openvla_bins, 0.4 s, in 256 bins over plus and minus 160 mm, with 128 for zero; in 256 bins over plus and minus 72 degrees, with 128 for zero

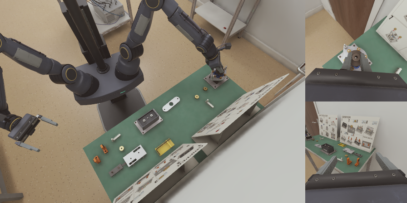R -454 148 707, 93 37 -1, -32 80 -51, 110. L 394 -189 957, 63 43 65, -14 89 -44, 23. Base. Camera 890, -4 -45 -89

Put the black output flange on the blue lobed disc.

128 128 128 128 128 128 255 128 132 135 128 128 128 0 128 128 128
